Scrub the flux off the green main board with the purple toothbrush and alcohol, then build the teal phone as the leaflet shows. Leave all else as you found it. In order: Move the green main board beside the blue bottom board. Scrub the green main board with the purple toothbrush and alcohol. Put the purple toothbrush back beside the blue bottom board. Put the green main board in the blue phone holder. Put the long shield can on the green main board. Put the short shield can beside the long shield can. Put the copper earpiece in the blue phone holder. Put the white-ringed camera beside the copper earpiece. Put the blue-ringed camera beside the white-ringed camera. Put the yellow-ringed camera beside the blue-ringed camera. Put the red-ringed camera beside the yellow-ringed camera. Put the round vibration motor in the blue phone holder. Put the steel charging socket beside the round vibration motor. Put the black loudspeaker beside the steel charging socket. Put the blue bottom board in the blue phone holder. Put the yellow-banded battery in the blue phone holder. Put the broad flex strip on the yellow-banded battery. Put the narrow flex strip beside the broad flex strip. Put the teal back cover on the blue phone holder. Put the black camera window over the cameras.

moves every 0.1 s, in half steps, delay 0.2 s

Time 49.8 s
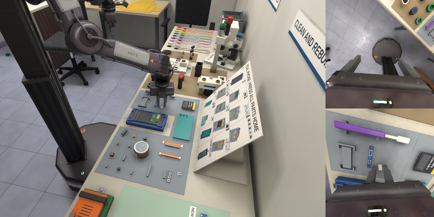C543 R497663433500600500600500504021e438560392 L428608515500600500531500405110e338558520

R498500499498500499496
R498500499498500499497
hold
R498500499500500500497
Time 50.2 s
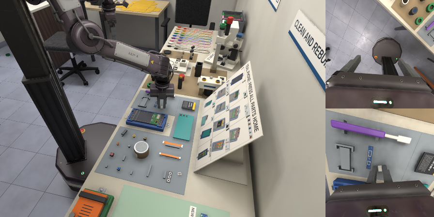C543 R497664433500600500600500504015e438560392 L428608515500600500531500405110e338558520

hold
R500500500500500500497
hold
hold
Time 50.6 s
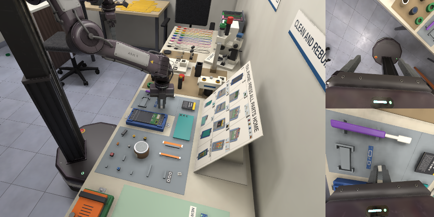C543 R497664433500600500600500504012e438560392 L428608515500600500531500405110e338558520

R496478489501502498500
R494460472501508498500
R486460439500516500500
R481470410500522500500
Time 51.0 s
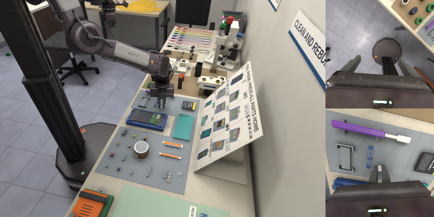C543 R497662432500600500600500503010e437560391 L428608515500600500531500405110e338558520

R479478396500526500500e457492447
R481484400500526500500
R483500421500522500500
R487512445500516500500
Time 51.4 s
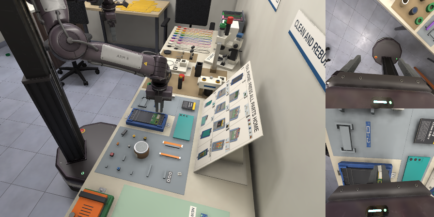C543 R493655414500600500599500488010e428559379 L428608515500600500531500405110e338558520

R494510472
hold
R499498502
hold
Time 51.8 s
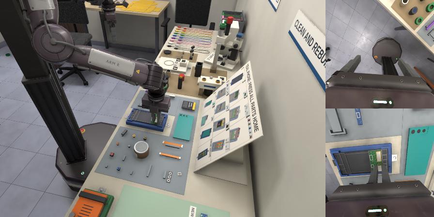C543 R491657401500600500597500476010e424557374 L428608515500600500531500405110e338559520

hold
R499500502
R499504502
R498504503
R498504503
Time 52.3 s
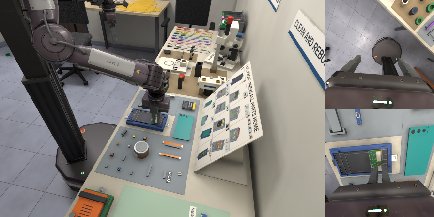C543 R491657401500600500597500476010e424557374 L428608515500600500531500405110e338558520

R497502500
hold
hold
R497498500500500500505
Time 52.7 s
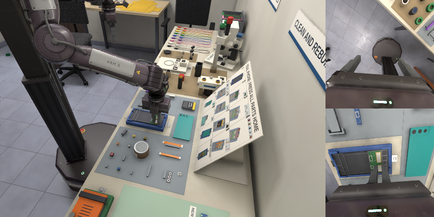C543 R491658401500600500597500476010e425557374 L428608515500600500531500405110e338558520

hold
hold
hold
R497494500
R497488500
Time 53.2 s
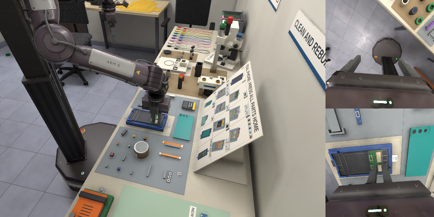C543 R491658401500600500597500476015e425557374 L428608515500600500531500405110e338558520

R500488500
R500494500
hold
R497500500500500500485
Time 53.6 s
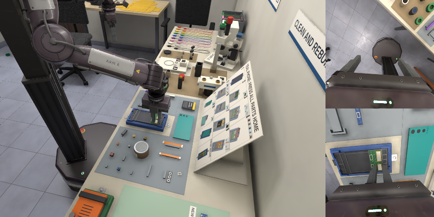C543 R491656401500600500597500476015e424557374 L428608515500600500531500405110e338558520

hold
hold
hold
hold
hold
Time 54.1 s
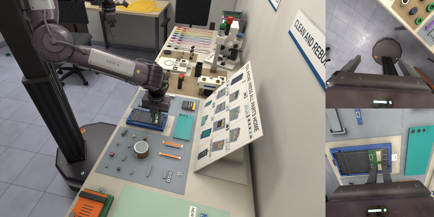C543 R491656401500600500597500476015e424557374 L428608515500600500531500405110e338558520

hold
R499500502
R499504502
R497510500
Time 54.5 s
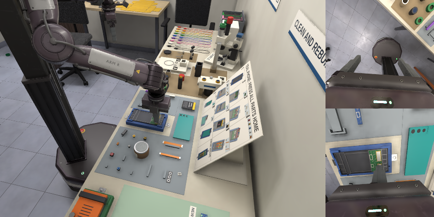C543 R491656401500600500597500476000e424557374 L428608515500600500531500405110e338558520

R497512500
R497512500
R496512502
hold
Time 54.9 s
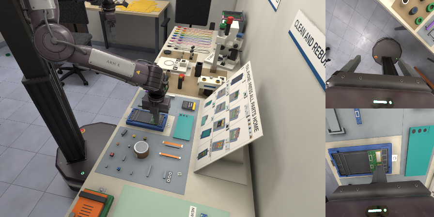C543 R491658401501600500597499476000e425557374 L428608515500600500531500405110e338558520

hold
R491492498500500500517
R482476491
R459474471
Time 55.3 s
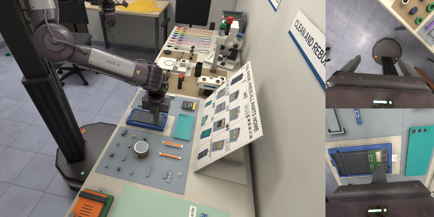C543 R491658401501600500597499476000e425557374 L428608515500600500531500405110e338559520

R433486453500500500500
R419496445
R417500444
R419502445e441464459
